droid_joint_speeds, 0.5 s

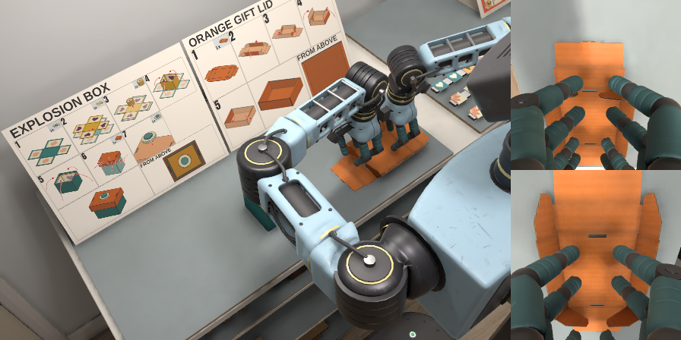R joints 81 54 -96 116 -102 80 63, 413 -187 891, 0 0 -100, -100 -2 0, 32, tips 18 -23 132, 19 24 132, -19 25 132, -19 -24 132. L joints 82 2 -94 83 -98 85 83, 418 -78 908, 0 0 -100, 100 2 0, 24, tips 19 20 131, 19 -20 131, -19 -20 131, -19 19 131. Torso joints 714. Base. Camera -110 489 1870, 53 -29 -80, -57 -82 -8

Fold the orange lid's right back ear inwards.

[-0.08, 0.10, 0.00, -0.43, 0.02, -0.13, -0.52, 0.79, 0.000, 0.007, -0.002, 0.000, -0.007, -0.002, 0.000, -0.008, -0.002, 0.000, 0.006, -0.002, -0.03, -0.34, 0.01, -0.35, 0.01, -0.01, -0.01, 0.79, 0.000, 0.000, 0.000, 0.000, 0.000, 0.000, 0.000, 0.000, 0.000, 0.000, 0.000, 0.000, 0.000, 0.000, 0.000, 0.000]
